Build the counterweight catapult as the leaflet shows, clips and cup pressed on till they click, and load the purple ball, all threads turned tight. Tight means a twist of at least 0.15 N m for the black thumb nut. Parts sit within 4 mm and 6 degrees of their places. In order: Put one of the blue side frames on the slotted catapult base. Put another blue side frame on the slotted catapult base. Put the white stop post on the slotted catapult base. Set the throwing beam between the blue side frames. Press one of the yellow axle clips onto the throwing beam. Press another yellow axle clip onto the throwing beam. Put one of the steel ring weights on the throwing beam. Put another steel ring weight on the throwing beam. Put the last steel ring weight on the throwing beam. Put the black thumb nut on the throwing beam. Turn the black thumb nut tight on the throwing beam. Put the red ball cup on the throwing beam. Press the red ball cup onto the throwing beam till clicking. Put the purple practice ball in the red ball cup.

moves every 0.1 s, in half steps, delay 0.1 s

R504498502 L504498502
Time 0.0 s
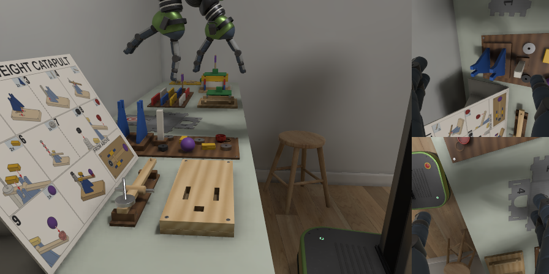C518 R510525500500600500403500523126t500425646i512574647m488574647e574446526 L462519475453588511585548480126t500575645i512426647m488426647e557456453

B501500503
B504502511
B507504522
B511506533
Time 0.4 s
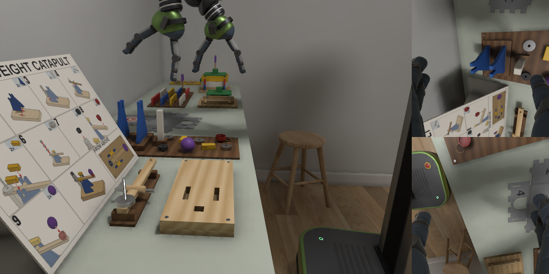C518 R509525496500600500402500520126t500425646i512574647m488574647e571445523 L461518470453588510586548482126t500575645i512426647m488426647e557456449

B514508544
B518510554
B520511562
B523513569
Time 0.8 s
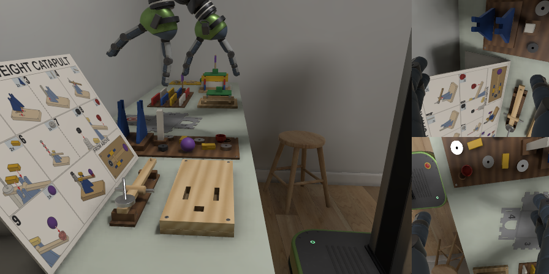C518 R501525472500600500400500506126t500425646i512574647m488574647e559445509 L458519440452588503588548495126t500575645i512426647m488426647e556456434

B524514575
B526515580
B526515583
B527516585
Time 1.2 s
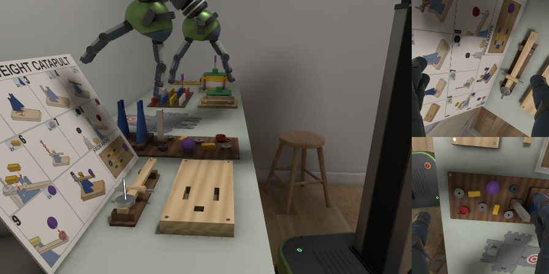C518 R497525436500600500401500484126t500425646i512574647m488574647e545445484 L462519394453588492587548514126t500575645i512426647m488426647e559456410

B527516584
B526516582
B525515578
B523514574
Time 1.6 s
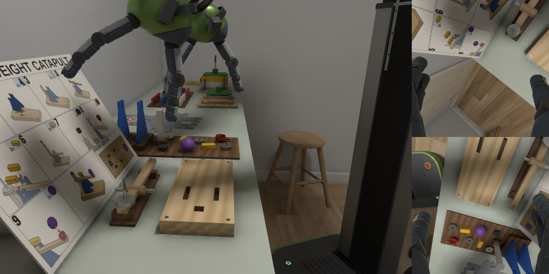C518 R501525397500600500408500461126t500425646i512574647m488574647e538445455 L477519348456588482581548534126t500575645i512426647m488426647e568456387

B522512567
B519511560
B516509550
B513507541
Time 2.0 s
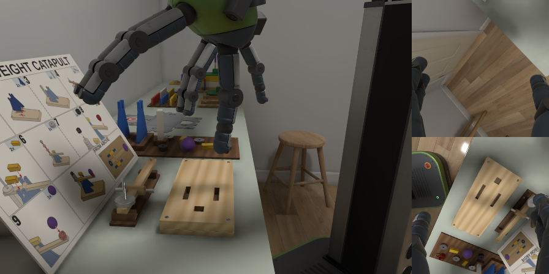C518 R511525369500600500416500446126t500425646i512574647m488574647e536445433 L495519317460588474574548548126t500575645i512426647m488426647e578456371

B510505530
B506503519
hold
hold
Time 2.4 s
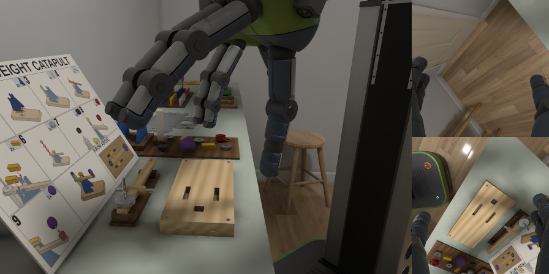C518 R515525360500600501420500441126t500425646i512574647m488574647e536446426 L503519307461588472571548552126t500575645i512426647m488426647e582456366

hold
hold
hold
hold
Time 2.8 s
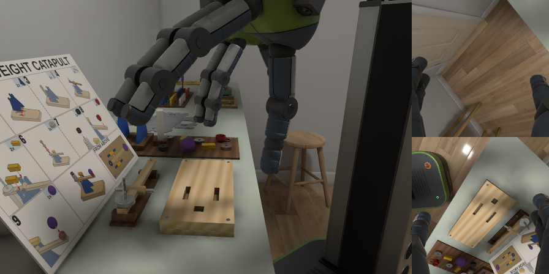C518 R515525361500600500419500441126t500425646i512574647m488574647e536445426 L502519308461588472571548552126t500575645i512426647m488426647e581456366

hold
hold
hold
hold
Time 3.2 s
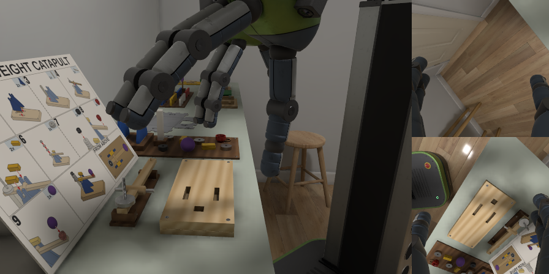C518 R515525360500600500419500441126t500425646i512574647m488574647e536445426 L502519307461588472571548552126t500575645i512426647m488426647e581456366

L503500503
L509508504
L522522505497502501500
L540540508497504501500
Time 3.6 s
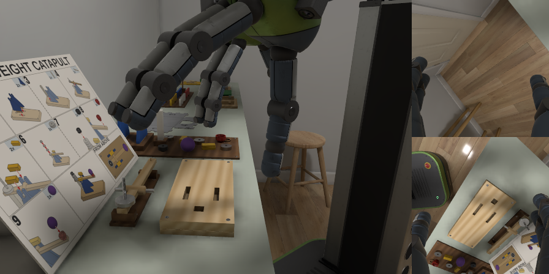C518 R515525360500600500419500441126t500425646i512574647m488574647e536445426 L503520307461588472571548552126t500575645i512426647m488426647e582457366

L560560512496506500500
L579574518494506500500
L597586523491508501500
L612592532491510501500
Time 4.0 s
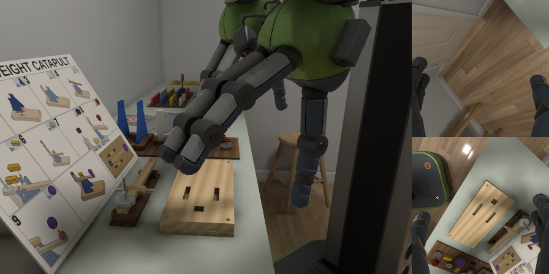C518 R515525360500600500419500441126t500425646i512574647m488574647e536445426 L514530309460587470572550548126t500575645i512426647m488426647e591465371

L625594539491510501500
L634592548491512501500
L637584555490512498500
L638574560490512498500
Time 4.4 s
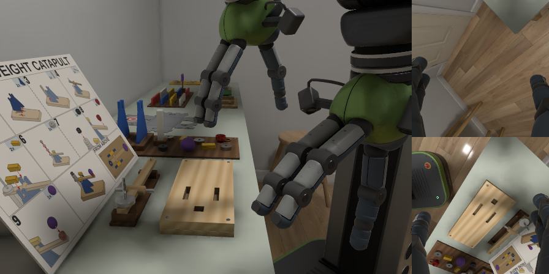C518 R515525360500600500419500441126t500425646i512574647m488574647e536445425 L534545316458585469575552541126t500575645i512426647m488426647e609475382

L632562564490512498500
L623552563492512499500
L609540561493512497500
L594530555494510498500
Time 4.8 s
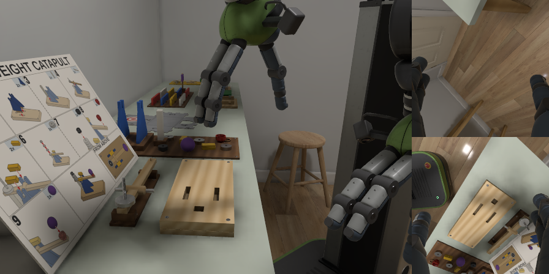C518 R515525360500600500419500441126t500425646i512574647m488574647e536445425 L553555326457584468578553534126t500575645i512426647m488426647e625480396

L575520544494508498500
L553512533
L532506522
L517502511
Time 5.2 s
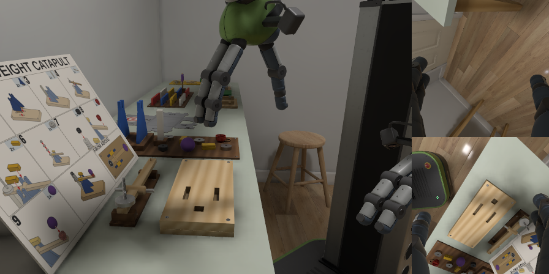C518 R515525360500600500419500441126t500425646i512574647m488574647e536445425 L563557332456584468580553530126t500575645i512426647m488426647e633481404

hold
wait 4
L500498504
L502496505
hold
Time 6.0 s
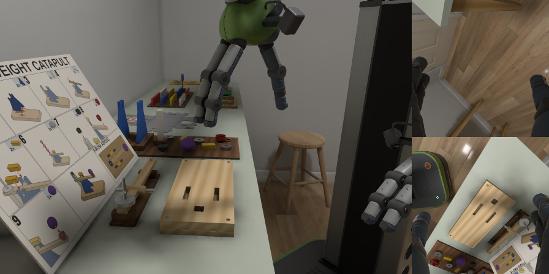C518 R515525360500600500419500441126t500425646i512574647m488574647e536445425 L564558332456584468580553530126t500575645i512426647m488426647e634481405

hold
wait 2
R498498504
R491502505496496500500
R479506509488492502500
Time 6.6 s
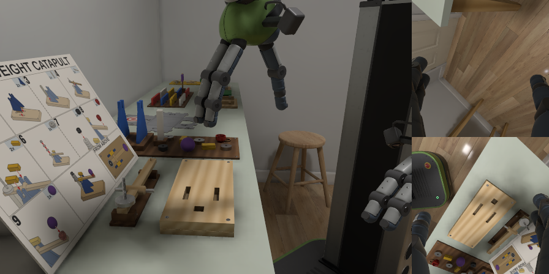C518 R515525360500600500419500441126t500425646i512574647m488574647e536445425 L564557332456584468580553530126t500575645i512426647m488426647e634481405

R465512516482488501500
R451516523475484503500
R441520532470478505500
R433518541465472507500
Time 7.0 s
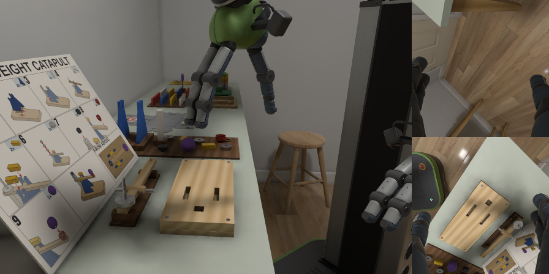C518 R509527362500600491424494436126t500425646i512574647m488574647e535451432 L564557332456584468580553530126t500575645i512426647m488426647e634481405

R430516553463468511500
R429510566462464514500
R434502581463460517500
R441494594464458519500
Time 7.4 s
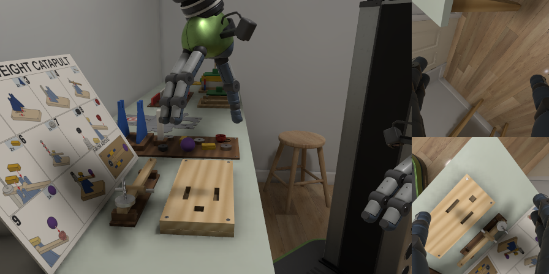C518 R498529369498596471436476427126t500425646i512574647m488574647e536462446 L564557332456584468580553530126t500575645i512426647m488426647e634481405

R450486605467456521500
R462480612471456523500
R474474615475458524500
R486470616479460524500
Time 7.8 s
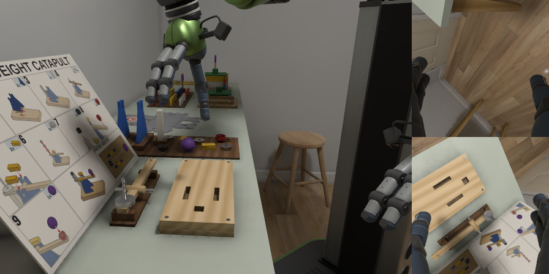C518 R490527384498588453458456420126t500425646i512574647m488574647e542472464 L564557332456584468580553530126t500575645i512426647m488426647e634481405

R496468613484462523500
R504468604489466521500
R510470591494470519500
R509474576496476516500
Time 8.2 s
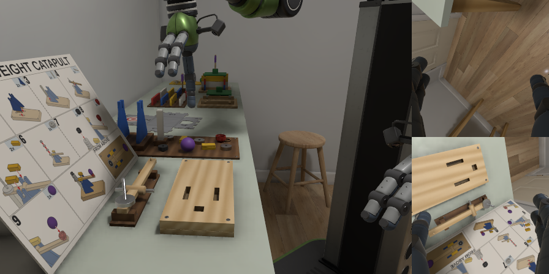C518 R488522401498583444481445419126t500425646i512574647m488574647e550478477 L564557332456584468580553530126t500575645i512426647m488426647e634481405

R509478556497482512500
R506486537
R505492519
hold
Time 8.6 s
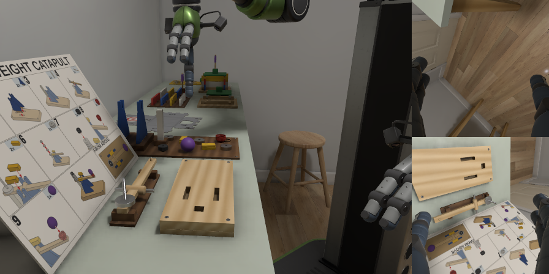C518 R489519410498582443492443418126t500425646i512574647m488574647e555479482 L564557332456584468580553530126t500575645i512426647m488426647e634481405

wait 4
R503498503
hold
hold
hold
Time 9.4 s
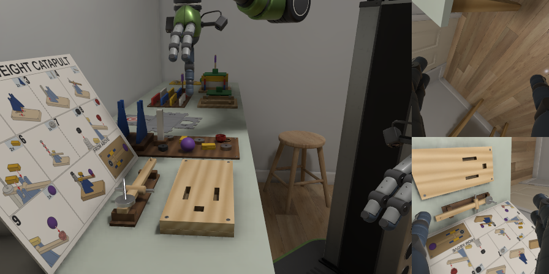C518 R490519411498582443493443418126t500425646i512574647m488574647e555479482 L564557332456584468580553530126t500575645i512426647m488426647e634481405

R500496504501498503500t500501500i500499500m500499500 L500498504499502502500
R499486519500494506500t500509500i500491500m500491500 L501498522497504507500
R496472540499486513500t500512500i500488500m500488500 L501498544496506516500
R495454569498478521500t500511500i500489500m500489500 L503494575494508530500
R494438597501468529500t500510499i500490499m500490499 L503484601492512540500
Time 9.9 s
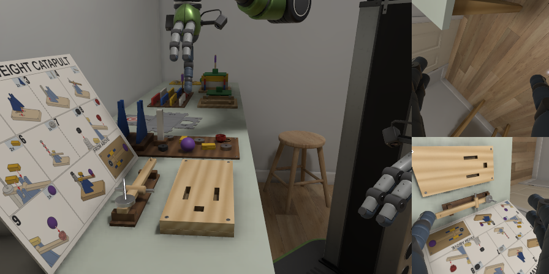C518 R489517414497582443498442418111t500435646i512563647m488563647e557480485 L564557336452582467578557527126t500575645i512426647m488426647e639480409

R494426623506458537500t500511500i500489500m500489500 L501468626491516553500
R491422640513448542500t500511500i500489500m500489500 L497452642492520562500
R484434641520440541500t500512500i500488500m500488500 L485444650494524567500
R474454630527436539500t500511500i500489500m500489500 L470442650497530570500
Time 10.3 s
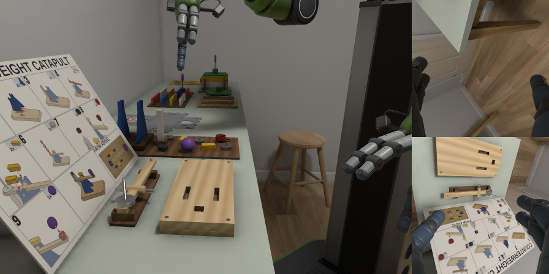C518 R487505432494582444528447420085t500448646i512551647m488551647e566481491 L563552355430564469561577518126t500575645i512426647m488426647e657475423

R455484611532434533500t500511500i500489500m500489500 L451452647499536569500
R437508593536432528500t500512500i500488500m500488500 L435466640500540567500
R418534576538430523500t500512500i500488500m500488500 L423488632500542563500
R402552563540430519500t500512500i500488500m500488500 L415506625498542556500
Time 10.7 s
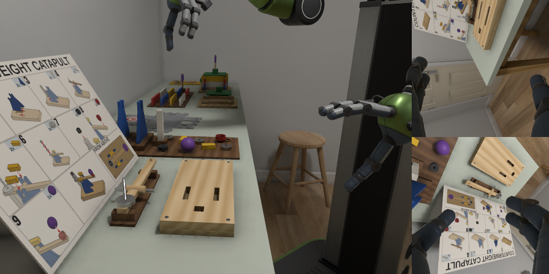C518 R480503450497590456563467430057t500462646i512537647m488537647e565481492 L554544378407533484532594508126t500575645i512426647m488426647e669471421

R384566553541430517500t500512500i500488500m500488500 L419522609496536546500
R371576548540430514500t500512500i500488500m500488500 L429530592494530534500
R362580544540430514500t500513496i500490497m500490497 L445528568494522526500
R362582540538432514500t500503500i500497500m500497500 L459522550495516517500
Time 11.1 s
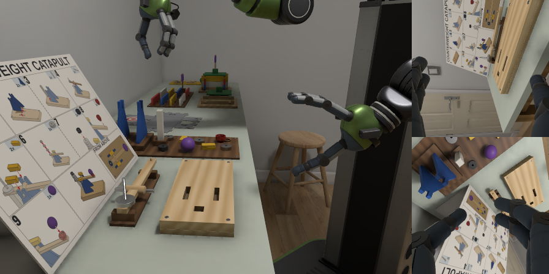C518 R462513459503597476588486455028t500477646i512523647m488523647e554480488 L542547395400509501509600502126t500575645i512426647m488426647e664475410

R372574535534438512500t500510497i500492498m500492498 L477514529
R388564529528448510500t500523490i500482494m500482494
R415546523522460509500t500504499i500497499m500497499 L499502508
R439532516517472507500t500490504i500506503m500506503
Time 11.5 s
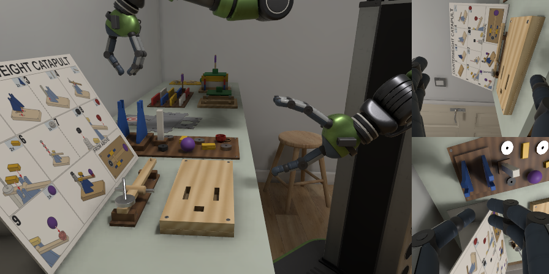C518 R442525465502600495599497484000t500495640i512510643m488510643e540477486 L537549400400504506504600500126t500575645i512426647m488426647e660476408

R466518509i500510504m500510504
hold
hold
hold
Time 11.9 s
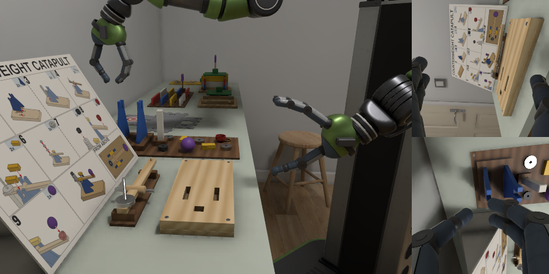C518 R436528466500600500600500494021t500480645i512518646m488518646e537475485 L538549400400504506504600500126t500575645i512426647m488426647e660476408

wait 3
L501498498
R503498499500498500500 L502500496
hold
L503500499
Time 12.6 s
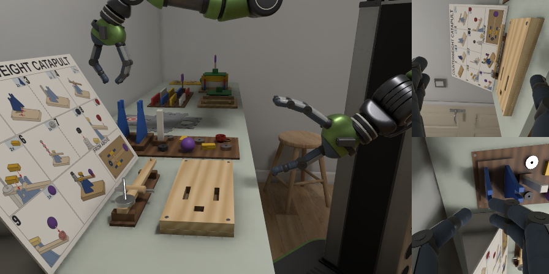C518 R436528466500600500600500494022t500480646i512519647m488519647e537475485 L537549400400504506504600500126t500575645i512426647m488426647e660477408

hold
hold
R502502501 L502504501
R502516501e498518499 L502516501e500518500
R502532501e498536499 L502534501e500536500
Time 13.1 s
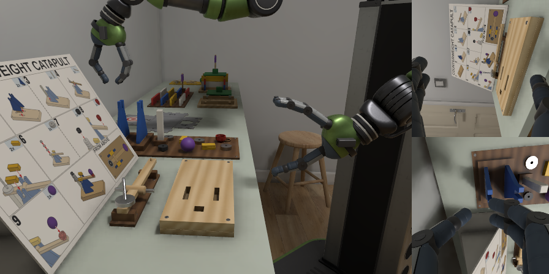C518 R436529466500600500600500495022t500480646i512519647m488519647e537476485 L538550400400504506504600500126t500575645i512426647m488426647e660477408

R502546501e498550499 L502546501e502550501
R500546500e498552499 L502548501e502550501
R501534498e498538499 L502536501e502538501
hold
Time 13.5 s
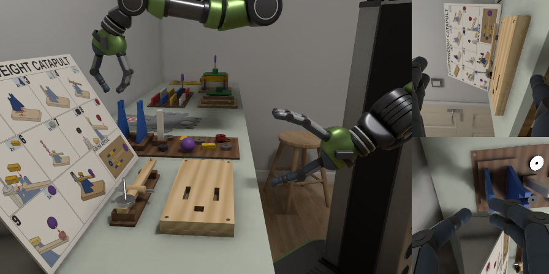C518 R436536466500600500600500494022t500480646i512519647m488519647e537483485 L537557400400504506504600500126t500575645i512426647m488426647e660484408

hold
hold
R504500502
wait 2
R509506499500502496500
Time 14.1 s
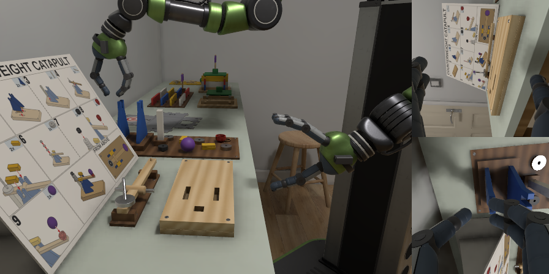C518 R436537466500600500600500494022t500480646i512519647m488519647e537484485 L538558400400504506504600500126t500575645i512426647m488426647e660485408

R518514499498502488500
R525528497498502484500
R525538497497502481500
R520550500
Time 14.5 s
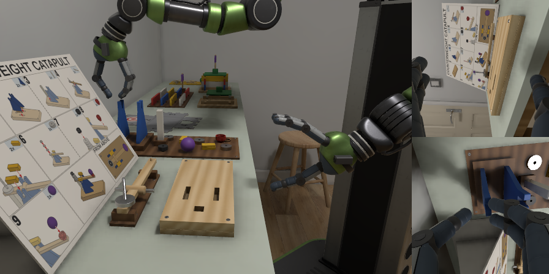C518 R438540466506600500600494494022t500480646i512519647m488519647e536484485 L538558400400504506504600500126t500575645i512426647m488426647e660485408

R513554501499502491500
R508552501
R504542500
R503526499
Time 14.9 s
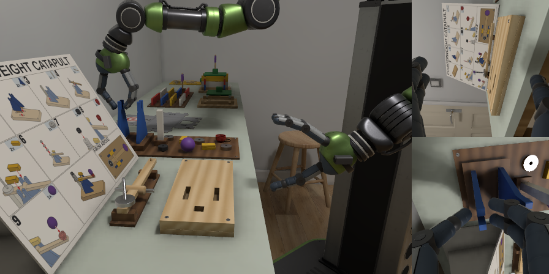C518 R440548466511599499599489493022t500480646i512519647m488519647e535484485 L537558400400504506504600500126t500575645i512426647m488426647e660485408

hold
hold
R502500501t500504500i500496500m500496500
Rt500505500i500495500m500495500
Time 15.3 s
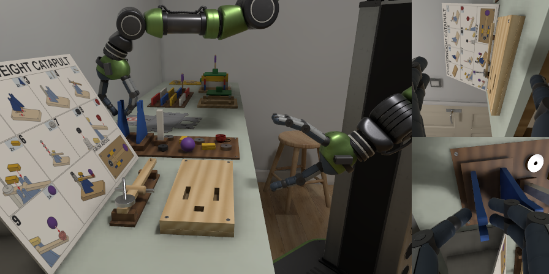C518 R440551466511599499599489493021t500480646i512519647m488519647e535483485 L538558400400504506504600500126t500575645i512426647m488426647e660485408

Rt500505500i500495500m500495500
Rt500505500i500495500m500495500
Rt500505500i500495500m500495500
Rt500505500i500495500m500495500
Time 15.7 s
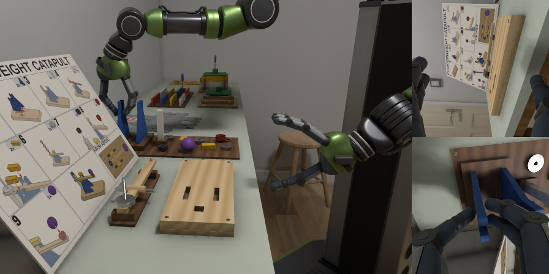C518 R440551466511599499599489493009t500486646i512513647m488513647e535484485 L538558400400504506504600500126t500575645i512426647m488426647e660485408

Rt500501500i500495500m500495500
Rt500505498i500497499m500497499
Rt500513494i500491496m500491496
Rt500521489i500486493m500486493
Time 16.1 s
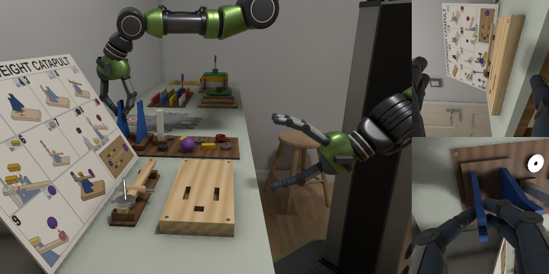C518 R440551466511599499599489493005t500488646i512510647m488510647e535484485 L538558400400504506504600500126t500575645i512426647m488426647e660485408

Rt500521488i500485492m500485492
Rt500521489i500484492m500484492
Rt500520490
hold
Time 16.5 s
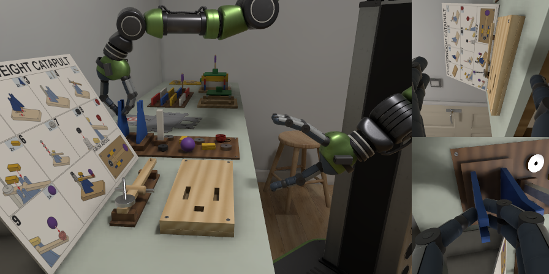C518 R440551466511599499599489493003t500490645i512510646m488510646e535484485 L538558400400504506504600500126t500575645i512426647m488426647e660485408

hold
R502476501
R502452501
R502416501
R502390501
R502368501 L503498499
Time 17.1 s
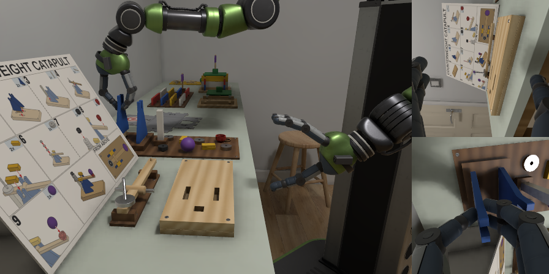C518 R440543466511599499599489493003t500490645i512510646m488510646e536484485 L537558400400504506504600500126t500575645i512426647m488426647e660485408

R504358495
R515364476
R528384449
R545422415
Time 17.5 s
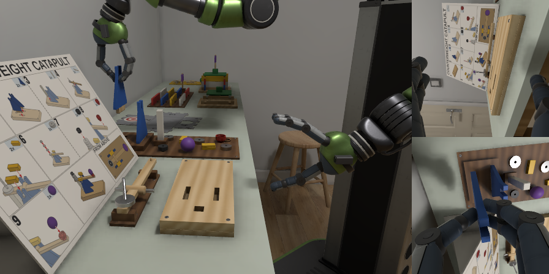C518 R441522464511599499599489493003t500490645i512510646m488510646e534483484 L538558400400504506504600500126t500575645i512426647m488426647e660485408

R557458390
R570488375
R578506372
R585518375498498499500
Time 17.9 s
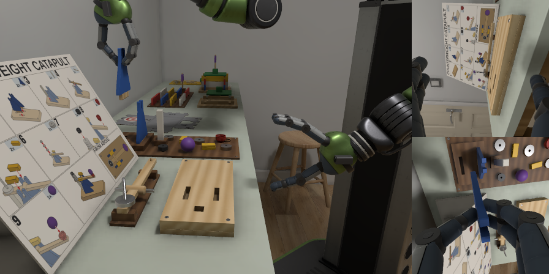C518 R449515448511599499599489493003t500490645i512510646m488510646e537484479 L538558400400504506504600500126t500575645i512426647m488426647e660485408

R590526379
R594534385
R597538389
R598540391
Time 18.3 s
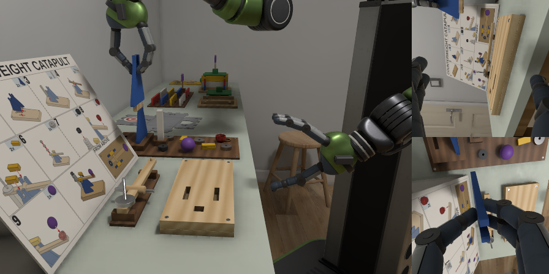C518 R463519429511599499599489493003t500490645i512510646m488510646e544485475 L538558400400504506504600500126t500575645i512426647m488426647e660485408

R598540391
R598540391
R598540389
R598540391
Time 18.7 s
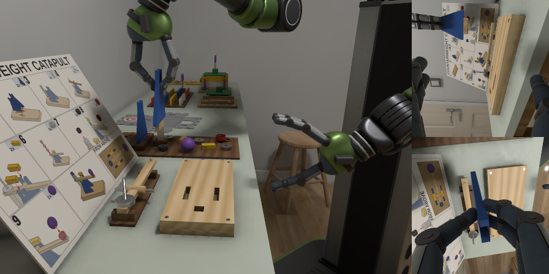C518 R479526411511599499599489494003t500490645i512510646m488510646e549485472 L538558400400504506504600500126t500575645i512426647m488426647e660485408

R598540391t500519491i500483492m500483492
R598540391
R595540392
R586546404
